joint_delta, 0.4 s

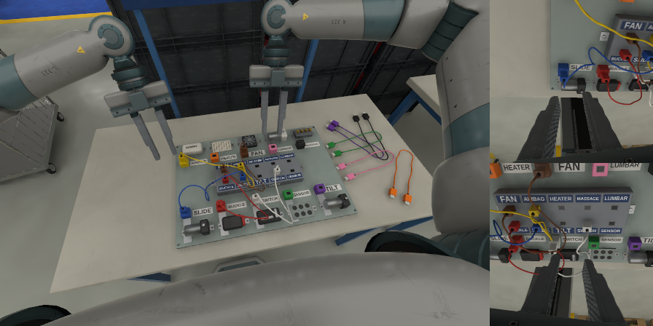R joints 96 37 -99 102 -60 92 73, 492 -164 217, -46 8 -88, -17 -99 0, 33. L joints 81 36 -78 106 -66 101 87, 467 136 219, -48 -11 -87, 22 -98 0, 33. Torso joints 796. Base. Head -11 57. Camera 126 -14 645, 53 -10 -84, -19 -98 0

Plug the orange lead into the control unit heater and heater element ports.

R501500501500501501500500 L520489476489497498469500 T499 B500500500
